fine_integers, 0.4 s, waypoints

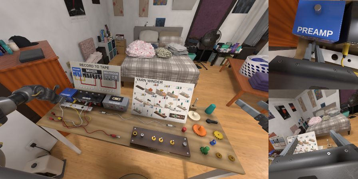R 448 -418 1149, 96 26 -7, 24 -95 -18, 110. L 590 712 825, 48 21 -85, -6 -96 -28, 13. Base. Camera 138 12 1438, 74 11 -66, 15 -99 0
44809,-41842,114862,-21002,-868,-19105,11000,58983,71177,82550,-27911,1893,-7022,1252,0,0,0

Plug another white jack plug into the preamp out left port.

44962,-41800,114828,-21006,-874,-19104,11000,60397,71187,82550,-27887,1834,-7018,46,2,0,-3
